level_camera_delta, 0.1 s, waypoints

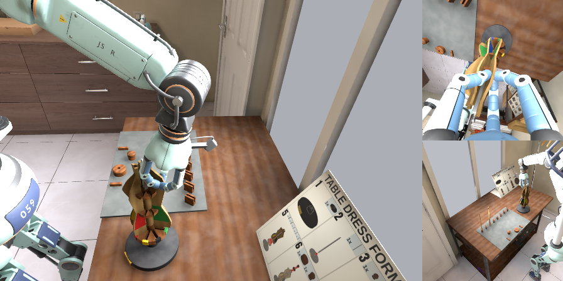R -85 438 407, -22 97 7, -15 4 -99, 1, tips 0 -10 146, 6 5 144, -5 5 144. Base. Camera 717, 4 61 79, 100 -7 0

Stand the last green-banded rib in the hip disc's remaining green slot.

R500512500500500500506t500518489i483488487m517488486 B501500500
